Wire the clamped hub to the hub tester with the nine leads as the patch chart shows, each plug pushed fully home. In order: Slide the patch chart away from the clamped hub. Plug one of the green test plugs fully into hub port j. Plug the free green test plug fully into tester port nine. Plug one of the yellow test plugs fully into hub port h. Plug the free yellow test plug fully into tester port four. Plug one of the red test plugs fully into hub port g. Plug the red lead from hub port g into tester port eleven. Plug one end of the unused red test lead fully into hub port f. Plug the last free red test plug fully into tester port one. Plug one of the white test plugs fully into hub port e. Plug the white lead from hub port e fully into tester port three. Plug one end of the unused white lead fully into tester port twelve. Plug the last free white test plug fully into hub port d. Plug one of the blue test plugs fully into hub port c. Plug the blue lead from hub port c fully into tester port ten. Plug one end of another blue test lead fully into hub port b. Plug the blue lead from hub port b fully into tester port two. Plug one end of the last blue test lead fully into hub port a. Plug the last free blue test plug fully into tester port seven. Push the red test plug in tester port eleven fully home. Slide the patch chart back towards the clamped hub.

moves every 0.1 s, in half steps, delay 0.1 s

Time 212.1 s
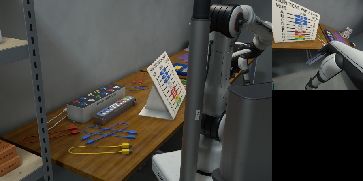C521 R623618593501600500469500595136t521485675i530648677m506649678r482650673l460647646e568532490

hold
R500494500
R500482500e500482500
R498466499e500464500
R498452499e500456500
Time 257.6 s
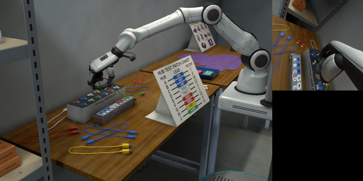C521 R453630604489598515405494471000t525553654i527578657m509565588r486561579l469559572e590541622

R489474557519544507500
R500486564520548506500
R511494569521552503500
R528508574523558499500
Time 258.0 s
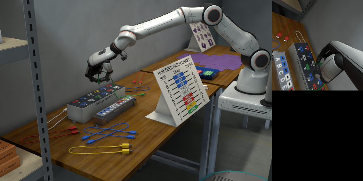C521 R451626618493595529400492504000t525553654i527578657m509565588r486561579l469559572e589543619

R548524576525564498500
R571536566528566496500
R587542558528566492500
R600544541524566489500
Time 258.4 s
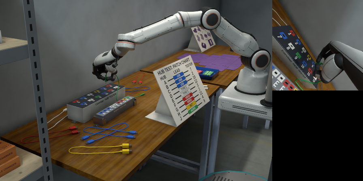C521 R464631634512590542412489547000t525553654i527578657m509565588r486561579l469559572e585548615

R609546526522564486500
R600548512518554484500
R579550504514542484500
R547548503508524490500
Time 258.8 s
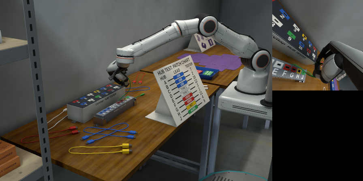C521 R485641639536583542439487578000t525553654i527578657m509565588r486561579l469559572e581557611

R522544500503510493500
R508524502
R506508501502500496500
hold
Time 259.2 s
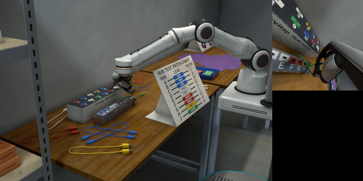C521 R489648639542581542444487582000t525553654i527578657m509565588r486561579l469559572e579561611

R504500500
R503498501498502501500
R502498499493506507500
R503496498487510513500
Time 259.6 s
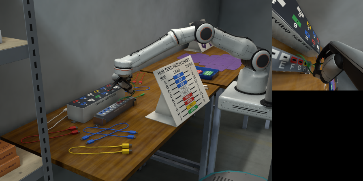C521 R489648639542581541445487582000t525553654i527578657m509565588r486561579l469559572e579561611

R503500498485510514500
R502504496487510513500
R502510496492506510500
R502512499498502504500
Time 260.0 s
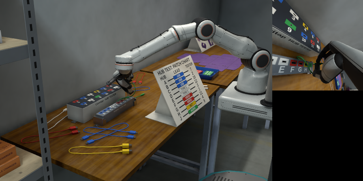C521 R489650637536588530452490587000t525553654i527578657m509565588r486561579l469559572e580557613

R503510501
R503508501
R504508502
hold
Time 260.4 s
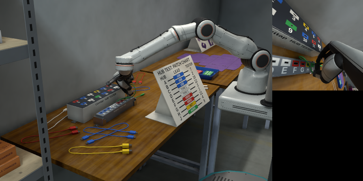C521 R488651637535589529453490588000t524553654i527578657m509565588r486561579l469559572e580558613

hold
R507508503
R507510503
R505510504
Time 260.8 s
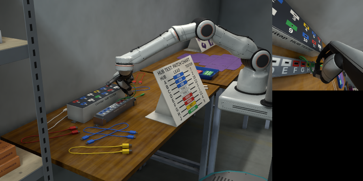C521 R489652637535589529453490588000t524553654i527578657m509565588r486561579l469559572e580558613

hold
hold
R504506502
R504508502
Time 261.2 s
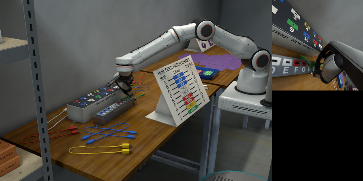C521 R489653637536589529453490588000t524553654i527578657m509565588r486561579l469559572e580558612

R504510502
R505512504
R505512504
hold
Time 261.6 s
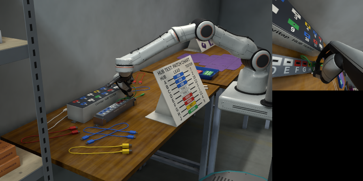C521 R488653637535589529453490588000t524553654i527578657m509565588r486561579l469559572e579559612

hold
hold
R505502504t502509497i501491495m500499502r499500501l500500501
R505496504t502503499i500497498m500498507r500499502l501499502
R505496504t501497500i499505499m500499511r500497508l501498506
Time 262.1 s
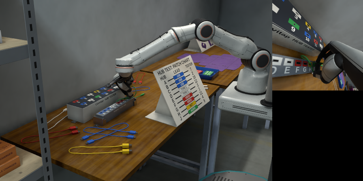C521 R488654637535589529453490588000t524552654i527578657m509564590r486561580l468559573e579559612

R505496504t501495501i499507500m500499514r500497512l501498507
Ri498508500m500499512r500498510
Rt500497501i499504501r500499507
Rt500499500m499501506r500500503l500500502
